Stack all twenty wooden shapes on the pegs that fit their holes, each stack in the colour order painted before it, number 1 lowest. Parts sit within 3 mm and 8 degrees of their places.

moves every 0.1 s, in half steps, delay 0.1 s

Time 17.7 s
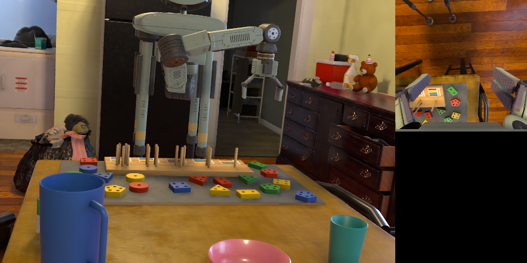C512 R564558707500600500598500517120e480519684

hold
B504499500
B513496500
B526492500
B540489500
B551486500
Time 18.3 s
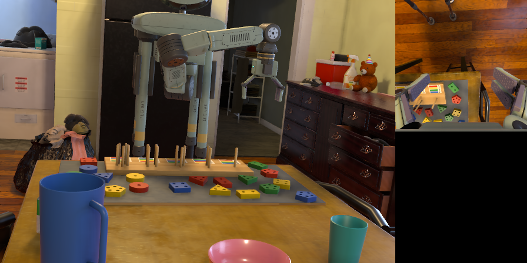C512 R563558697500600500598500517120e479519674

B558484500
B560483500
B561482500
B559483500
B553485500
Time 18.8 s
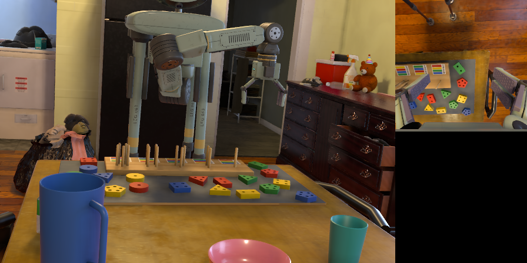C512 R560558664500600500598500517120e475519641

B544488500
B534490500
B521494500
B508498500
hold
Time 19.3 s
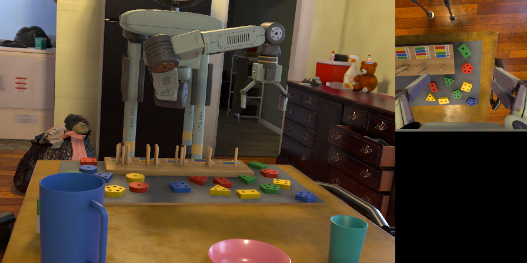C512 R558558648500600500598500517120e474519625

hold
hold
hold
R501502497500502500460
R509512486500510500460
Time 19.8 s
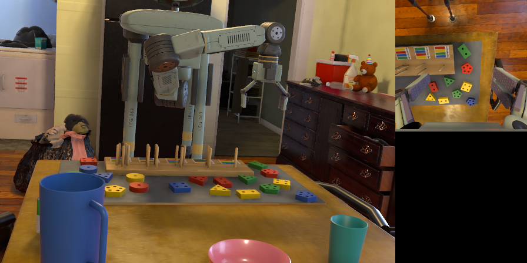C512 R558558649500600500599500517120e474519625

R518528475500520500460
R524554469500524500460
R525576466500524500461
R522590468500524500500
R519596472499524498500
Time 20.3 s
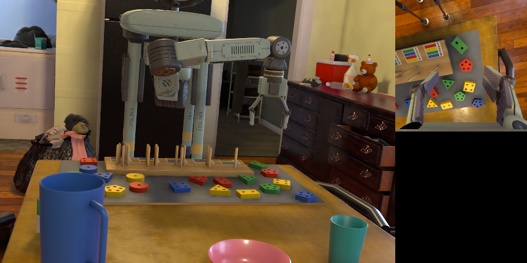C512 R564574641499600500600501496083e476524623

R516592475499524498500
R514586479499524498500
R510566485500520500500
R507546492500516500500
R503524496499510498500
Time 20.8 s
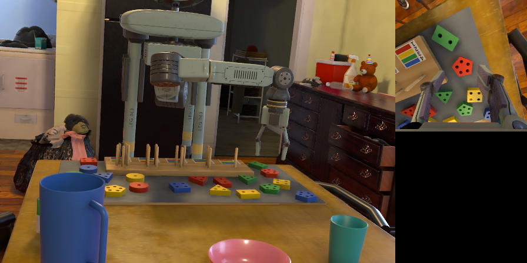C512 R567594636499600500597501477070e479532620

hold
hold
hold
R502510499
R500522500
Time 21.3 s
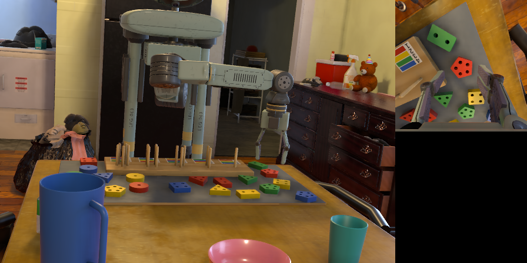C512 R567595636500600500597500475070e478532620

R501532502
R501536502
R500534500
R500530500500500500490
R500522500
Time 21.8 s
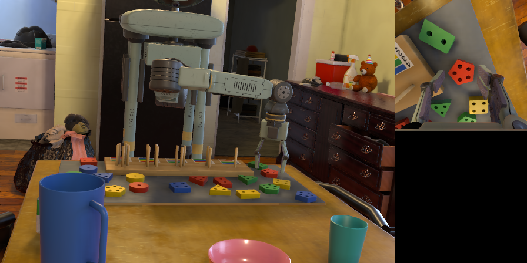C512 R567603636500600500597500475070e479535619

R500514500
hold
hold
R500500500500500500489
hold
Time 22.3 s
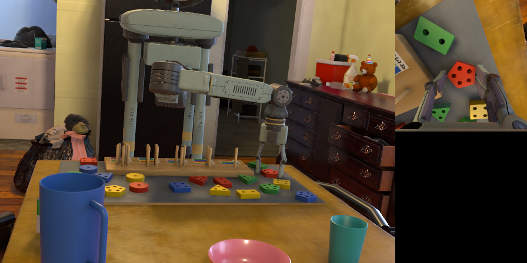C512 R567606636500600500597500475058e479537618

hold
hold
R498498501
R496480500
R492458497
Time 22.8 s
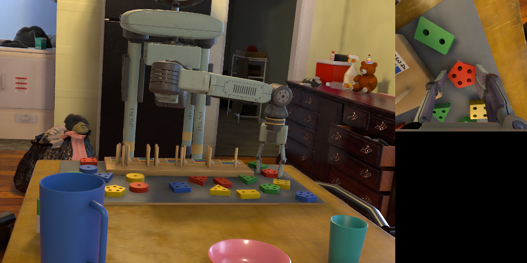C512 R567604636500600500597500475057e478536619

R478436496500504500500
R461422494500510500500
R443416490500512500500
R430422487501510502500
R416438486501510502500
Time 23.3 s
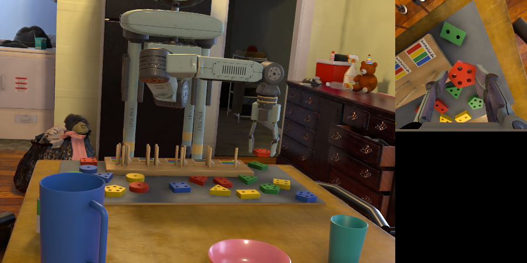C512 R555585634501600500595499468057e465527623

R406456484501512502500
R398474482501512502500
R390486481501510502500
R389494482501510502500
R390498481501512502500
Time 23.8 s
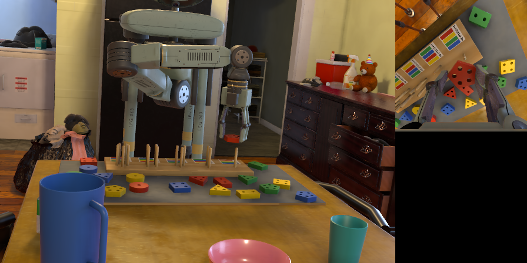C512 R528578630501600500591499459057e438527632

R392502480501512502500
R390502481501512502500
R390502481501510502500
R388502480500510500500e418524575
R390504481500510500500e424504588
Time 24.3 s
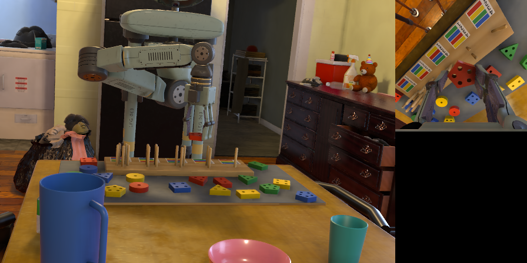C512 R500578625501600500587499450057e414535649

R390502481501512502500e434490594
R389502482501512502500e444498591
R389502482499512503500e451512582
R390504481499512503500e460496587
R395504481500510500500e470490581
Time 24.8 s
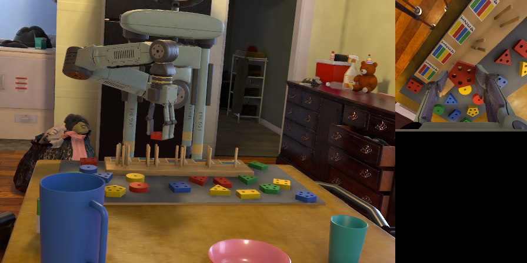C512 R471579620500600500581500441057e399535673

R398506482500510500500
R408510485498510501500
R433514488499510503500
R460516492499508503500
R480512497
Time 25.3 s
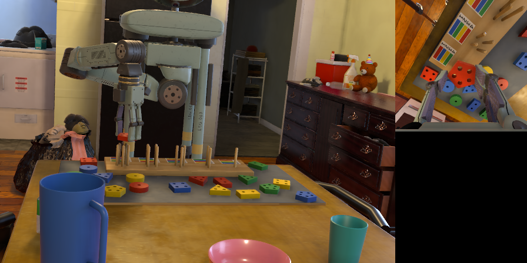C512 R450581616500600500576500435057e394538686

R495504498500502500500
hold
hold
hold
hold
R500506500
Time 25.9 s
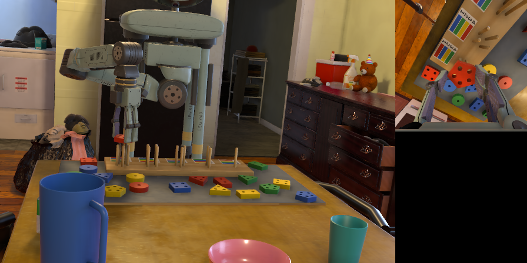C512 R449582616500600500575500434057e394538686

R499514498
R499518498
R500520500
R500526500
R500536500
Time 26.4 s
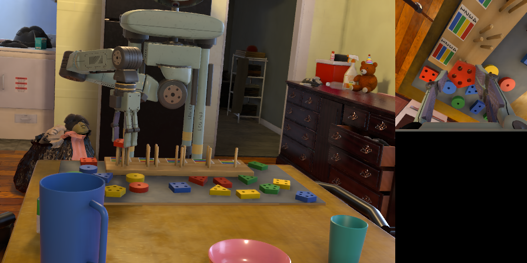C512 R449587616500600500575500434057e394541686

R500546500
R500554500
R500550500
R500540500
R500526500
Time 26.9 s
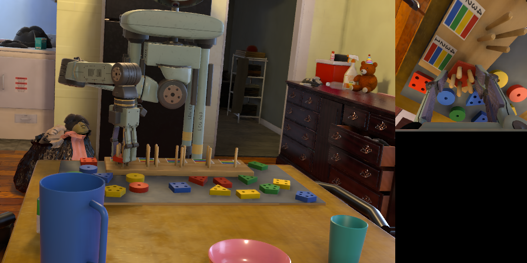C512 R449599616500600500575500434057e393547686

R500516500
hold
R500502500
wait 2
R500502500500500500510
hold
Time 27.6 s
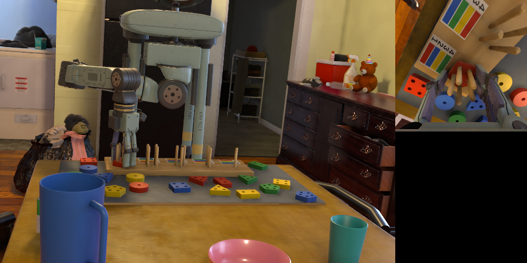C512 R449601616500600500575500434058e392548686

hold
hold
hold
hold
R500488500
R500466500
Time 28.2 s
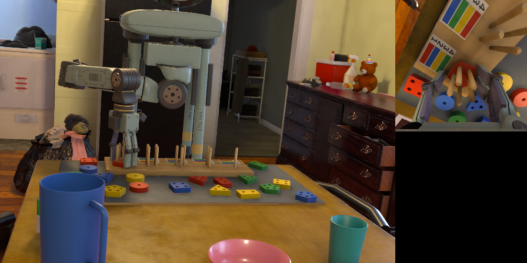C512 R449601616500600500575500434068e393548686

R500440500
R500420500500498500500
R504412491500496500500
R510414477500494500500
R521444450501494502500
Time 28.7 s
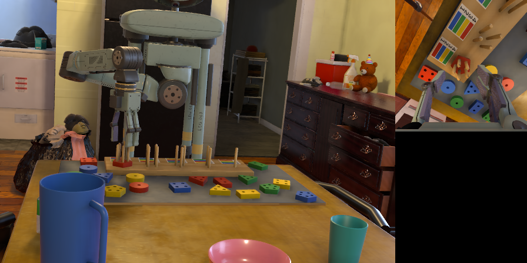C512 R450581614500600500577499436068e395538684

R533488426501496502500
R541522411500496500500
R538540410500496500500
R537548412500496500500
R539554411498496501500
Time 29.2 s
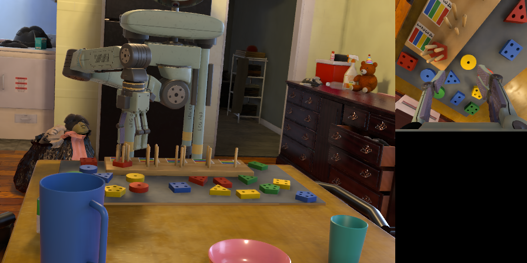C512 R460585593500600501579501439068e404538662

R537556415497494499500
R534554423497494499500
R527548440
R520542456498496501500
R510530477
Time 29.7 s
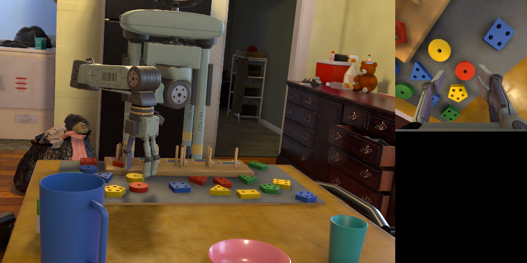C512 R468597575500600501582501442068e414544646

R503516492
R501504497
hold
hold
R500512500
R500522500
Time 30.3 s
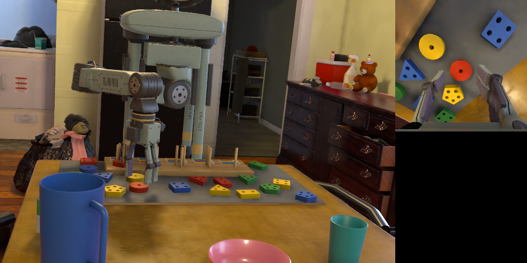C512 R468599573500600500582500443068e414545646

R500528500
R500524500500500500489
R500518500
R500512500
hold
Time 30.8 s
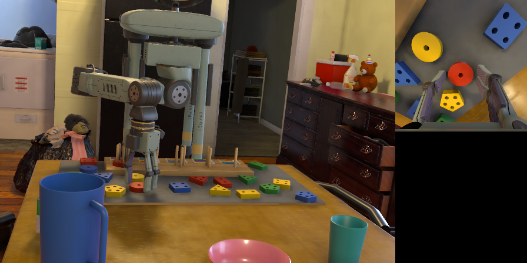C512 R468605573500600500582500443060e414548646

hold
R500500500500500500488
hold
hold
hold
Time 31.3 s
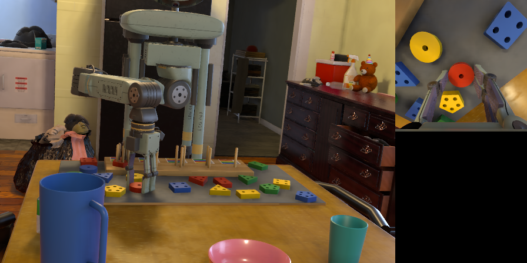C512 R468606574500600500582500443053e414548646

R500496500
R505482504
R514466513
R535456531
R556456550
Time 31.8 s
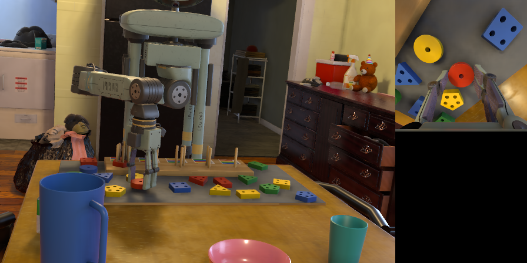C512 R470601575500600500582500443052e414545646

R574454563
R579458569
R580458571
R578462570
R580464571
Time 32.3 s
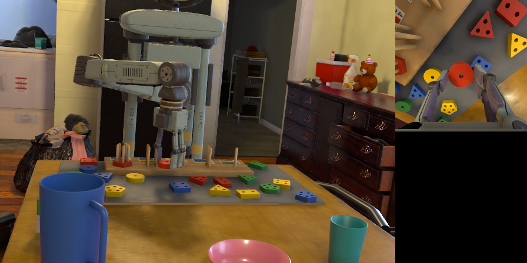C512 R489590592499600500582500443052e417537645

R583466572
R580468571
R580474571
R583480572
R587486574
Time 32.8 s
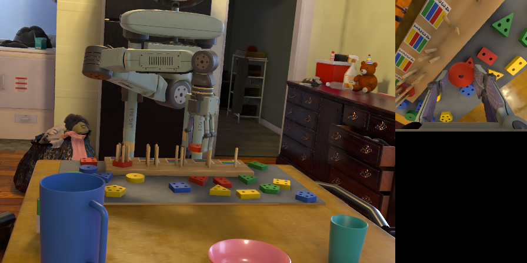C512 R511582611499600500582500443052e427529639

R588492576
R584498573e563488465
R579502569e568508457
R571508562e566508463
R551514545e549502477
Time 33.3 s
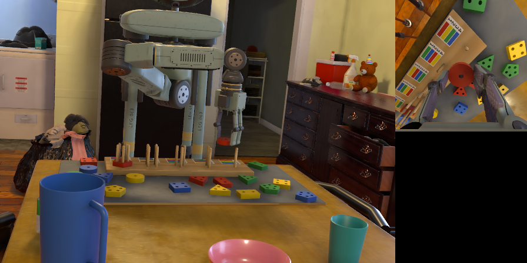C512 R533580630500600500582500443052e445527629

R531514529
R514510513
hold
hold
hold
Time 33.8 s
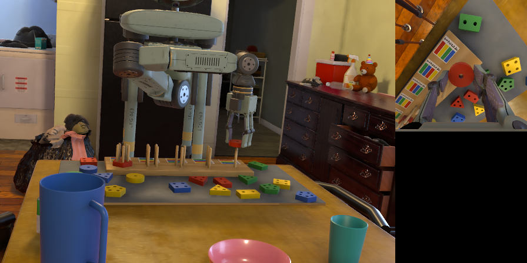C512 R539583636500600500582500443052e449526628

R502504499
R502508499
R500512500
R500516500
R500526500
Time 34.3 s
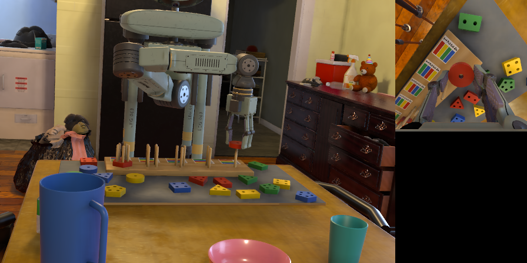C512 R539585636500600500582500443052e449527627

R500536500
R500548500
R500552500
R500548500
R500538500
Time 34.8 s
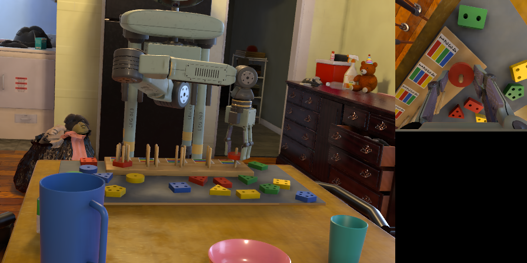C512 R539596636500600500582501443052e449532625

R498528501
R500516500
R501506502
hold
R500502500
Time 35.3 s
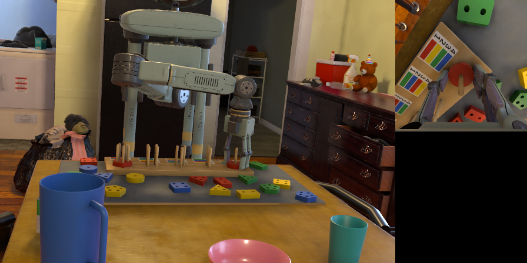C512 R539601636500600500582500443052e449534625

hold
R500502500500500500510
hold
R500500500
hold
R499496498
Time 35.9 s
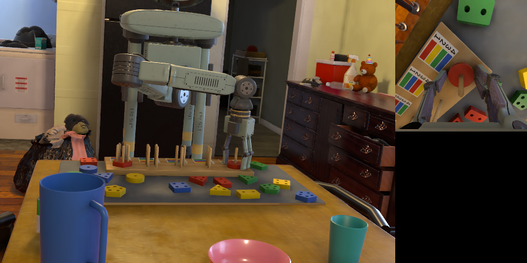C512 R539601636500600501582500443063e449534625

R500476500
R500452500
R502424499500506500500
R505410493500510500508
R527420470500512500500
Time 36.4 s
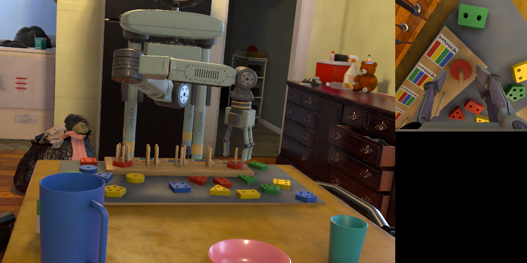C512 R539589636500600500580500440063e449528627

R550446444500512500500
R567484426500512500500
R573514419500512500500
R575530415498514501500
R573534416498514501500
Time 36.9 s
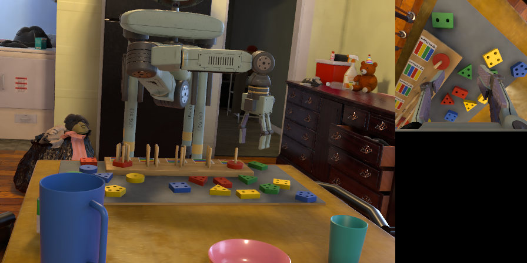C512 R554582619500600501573501432071e466527623

R573536416497512499500
R573536416497512499500
R575536415497512499500
R573538419499514498500
R568538423497514499500
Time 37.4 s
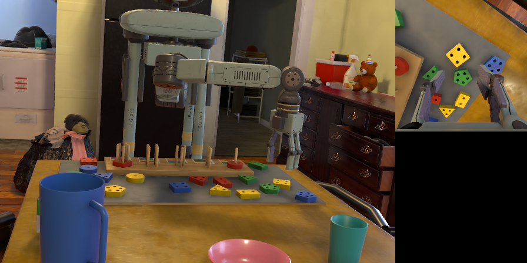C512 R573591597499600501565501424071e488535620

R560538430497512499500
R547536448497510499500
R530532466497508499500
R516520483497506499500
hold
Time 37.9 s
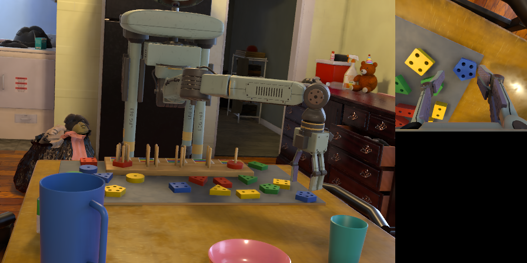C512 R585599584499600501557501418071e504541621

hold
hold
R499512498499498498500
R499522498
R500528500
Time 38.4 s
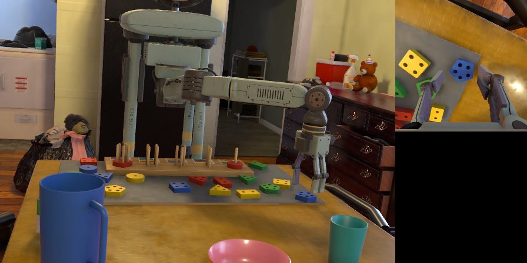C512 R585601583500600500557500418071e503542620

R500526500500500500490
R500518500
R500510500
R500504500
R500502500
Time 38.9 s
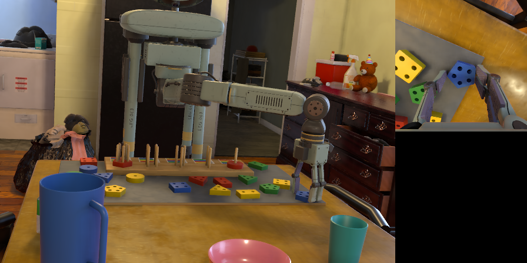C512 R585606583500600500557500418061e503544620

R500500500500500500489
hold
hold
hold
R500496500
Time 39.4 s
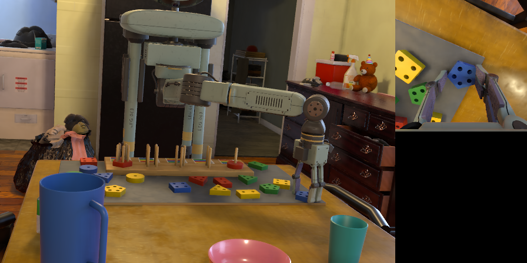C512 R585606583500600500557500418057e503544620

R494482501
R482466505500500500490
R454456511500498500500
R428454518500496500500
R407456522501496502500
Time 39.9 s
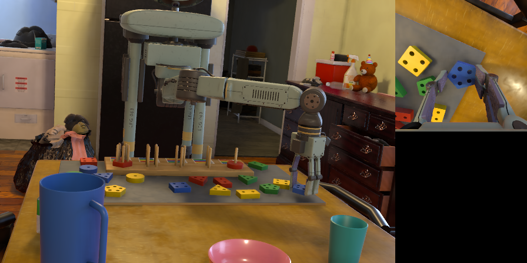C512 R579599585500600499558499419057e492539619

R399458524503494501500
R395460524503494501500
R398460525
R396462525501496502500
R396464525501494502500
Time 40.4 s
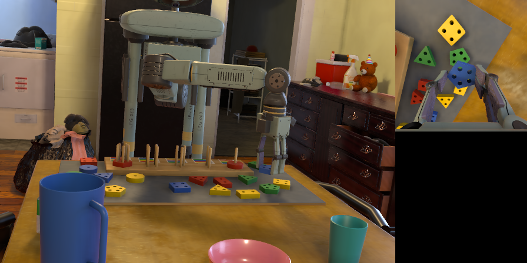C512 R553588591501600499561499421057e464531622

R395470524503494501500
R393474525503494501500
R393480525
R390484527501496502500
R391490528503494501500
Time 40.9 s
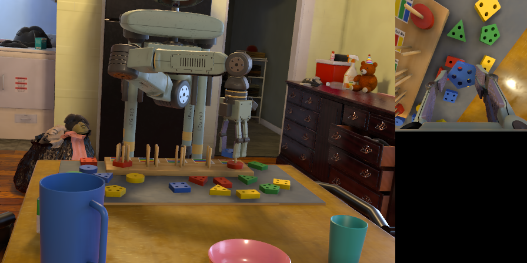C512 R525581598501600499565499424057e438528632

R391496526503494501500
R391498526501494502500
R390500527501494502500
R391500526
R389500525503496501500
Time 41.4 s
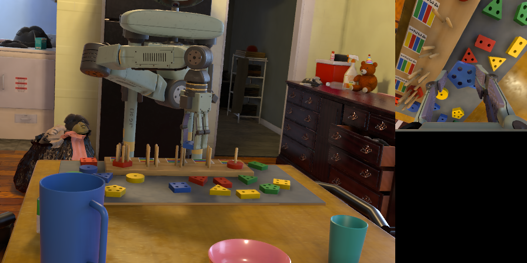C512 R496580605500600499569499428057e415531650

R391500526503494501500
R391500526501494502500
R391502526501496502500
R391502526500496500500e454500597
R398504525500494500500e464484598
